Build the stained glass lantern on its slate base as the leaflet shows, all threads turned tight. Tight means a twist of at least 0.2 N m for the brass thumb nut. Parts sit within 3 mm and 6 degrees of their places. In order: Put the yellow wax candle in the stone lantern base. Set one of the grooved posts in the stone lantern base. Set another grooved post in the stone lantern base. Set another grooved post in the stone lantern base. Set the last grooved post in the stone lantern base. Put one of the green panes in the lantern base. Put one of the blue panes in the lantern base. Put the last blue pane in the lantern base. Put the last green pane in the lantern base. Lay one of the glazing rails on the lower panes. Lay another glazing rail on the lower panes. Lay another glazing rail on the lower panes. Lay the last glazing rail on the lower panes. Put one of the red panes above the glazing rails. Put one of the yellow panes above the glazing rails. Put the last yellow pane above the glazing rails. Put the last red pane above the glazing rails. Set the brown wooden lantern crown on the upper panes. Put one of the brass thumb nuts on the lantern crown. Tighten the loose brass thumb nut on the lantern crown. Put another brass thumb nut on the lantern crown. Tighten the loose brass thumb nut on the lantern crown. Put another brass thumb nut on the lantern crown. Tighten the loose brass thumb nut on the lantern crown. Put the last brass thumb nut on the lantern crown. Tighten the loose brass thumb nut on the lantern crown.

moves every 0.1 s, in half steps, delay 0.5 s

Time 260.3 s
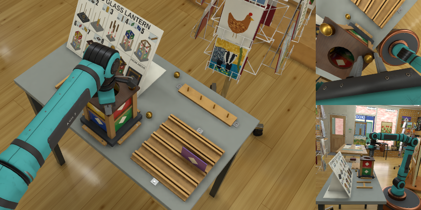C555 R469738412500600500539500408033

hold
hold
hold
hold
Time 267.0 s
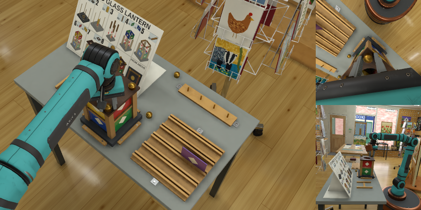C555 R469738412500600500410500457033

R498498499500372500500
R500498498500372500500
R500498498500372498500
R500498498500394498500
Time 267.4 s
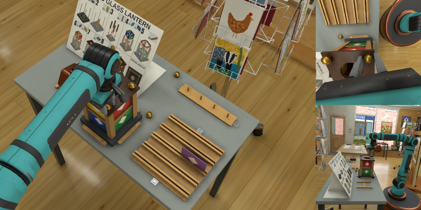C555 R469738412500600501469501405033

R498498499500436498500
R500498498498476500467
hold
hold
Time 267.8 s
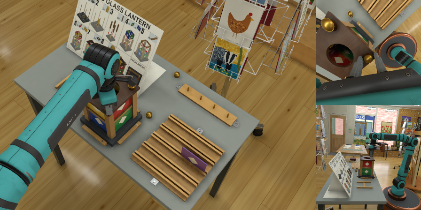C555 R469738412500600501548501412033

hold
hold
hold
R500498498502546500500
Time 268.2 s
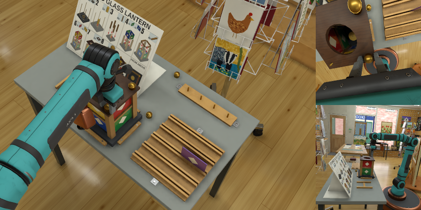C555 R469738412500600500578500437025

R500498498500590500500
R500498498500622500500
R500498498500626500500
R500498498500628500500
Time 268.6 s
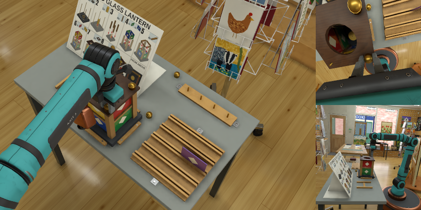C555 R469738412500600500578500437025

R500498498500628500500
R500498498500628500500
R500498498502628500500
R500498498501626498500
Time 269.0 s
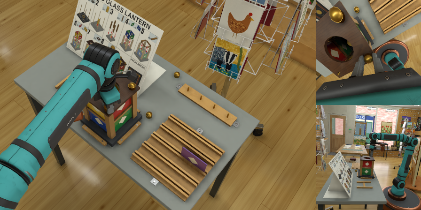C555 R469738412500600500533500406025

R500498498500626498500
R500498498500626500500
R500498500502628500500
R500498500502628500500
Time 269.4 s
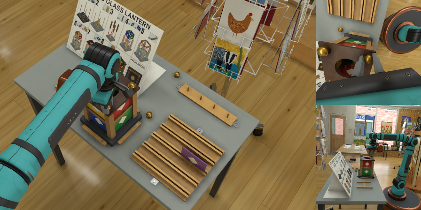C555 R469738412499600500454499411025

R500498500500628498500
R500498498500628498500
R500498498500628498500
R500498498501628498500
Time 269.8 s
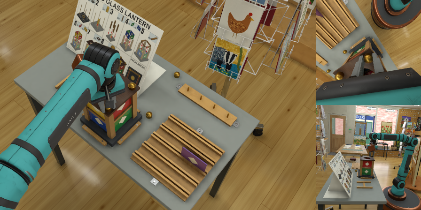C555 R469738412500600500404499472025

R500498498500626500500
R500498498500626500500
R498498499500626500500
R498498499500628498500
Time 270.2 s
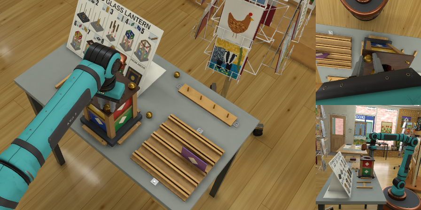C555 R469738412500600500414500551025

R498498499500628500500
R498498499500628500500
R498498499500628500500
R498498499498628500500
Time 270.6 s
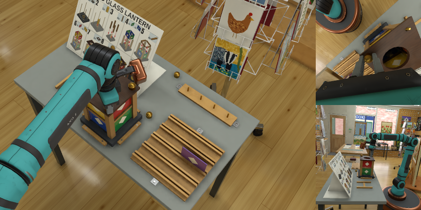C555 R469738412499600500478500598024

R498498499500628502500
R498498500500626502500
R500498500500626502500
R500498500500606500500
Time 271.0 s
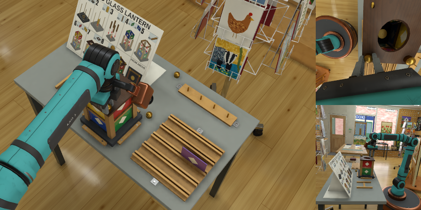C555 R469738412500600501556499583024

R500498500500564500500
R500498500500526500510
R500498500500504500509
hold
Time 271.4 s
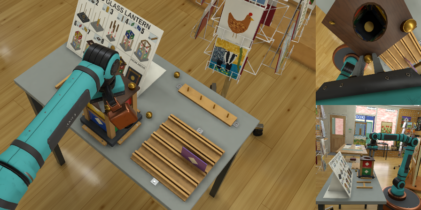C555 R469738412500600500599500516024

hold
hold
hold
R498498499500456500500
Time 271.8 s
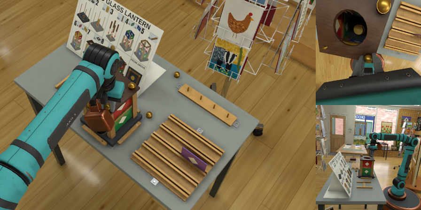C555 R469738412500600500597500477034

R498498499500410500500
R500498498500378500500
R500498498500372500500
R500498498500372500500
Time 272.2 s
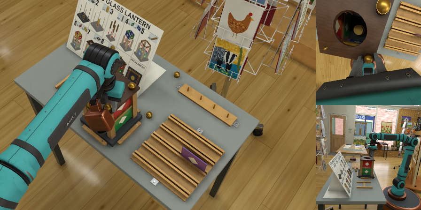C555 R469738412500600500597500478033

R498498499500372500500
R499498496500372500500
R499498496500372500500
R500498498502374500500
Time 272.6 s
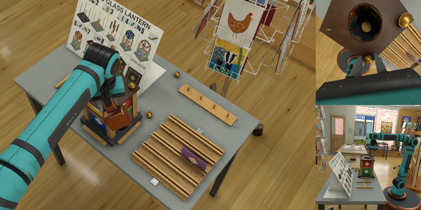C555 R469738412500600500591500541033

R498498499502374500500
R498498499502372500500
R500498498502372500500
R500498498500372500500
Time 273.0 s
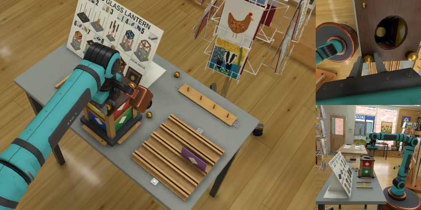C555 R469738412500600499532501595033

R500498498500374500500
R500498498500374500500
R500498498502374500500
R500498498500372502500
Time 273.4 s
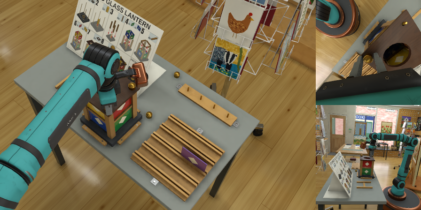C555 R469738412500600500453500588033

R500496498500372502500
R500498498500372500500
R500498498500374500500
R500498498500374500500
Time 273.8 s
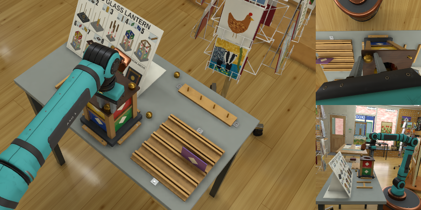C555 R469738412500600500404500527033

R500498498500374500500
R500498498500372500500
R498498499500372500500
R500498498498372500500
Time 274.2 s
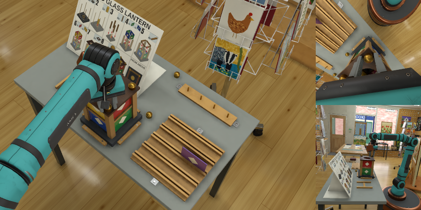C555 R469738412500600500414500448033

R500498498498372500500
R500498498498374500500
R498498499500406500500
R498498499500450500467
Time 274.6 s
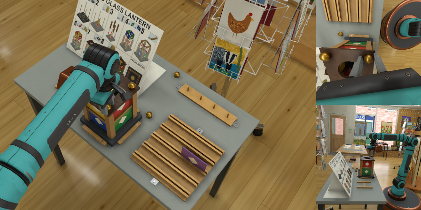C555 R469738412500600501479501402033

hold
hold
hold
hold
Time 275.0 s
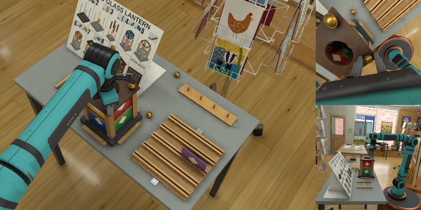C555 R469738412500600500553500415033

hold
R500498498500544500500
R500498498500590500500
R500498498500622500500
R500498498500626500500
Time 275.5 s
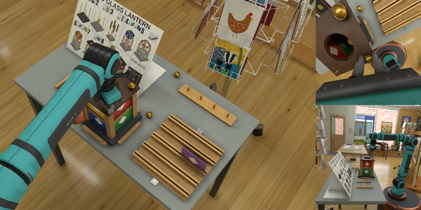C555 R469738412500600500558500419024

R500498498500626500500
R500498498500626500500
R500498498500626500500
R500498498500626500500
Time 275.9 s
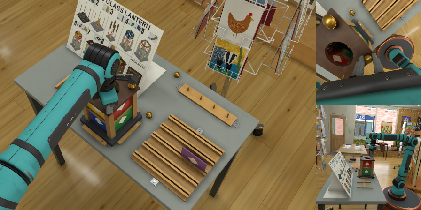C555 R469738412500600500517500401024

R500498498500626500500
R500498500500626500500
R500498500500628500500
R500498500500628500500
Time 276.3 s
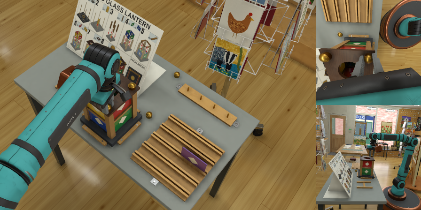C555 R469738412500600500441500419024

R500498500500626498500
R500498500500626498500
R500498500500626498500
R500498500500626498500
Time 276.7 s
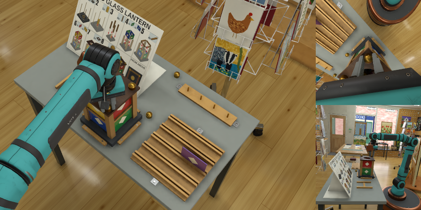C555 R469738412499600500401499487024

R500498500500626498500
R500498500500626498500
R500498500500628498500
R500498498500624498500
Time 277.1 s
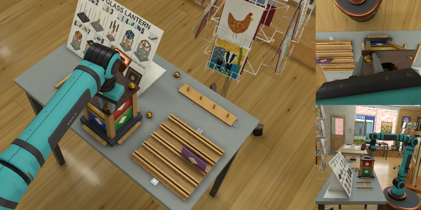C555 R469738412499600500423500563024

R500498498500612498500
R500498498500598498500
R500498498500592500500
R500498498500590500500
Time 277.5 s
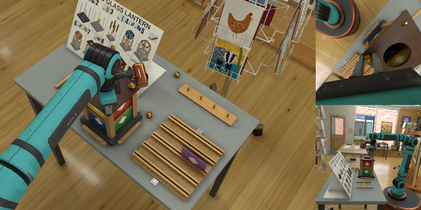C555 R469738412499600500492500600024

R500498498500592500500
R500498498500582500500
R500498498500554500500
hold
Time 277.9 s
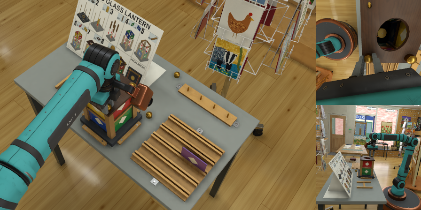C555 R469738412500600500556500583024

hold
hold
R500498498500530500500
R500498498500556500500
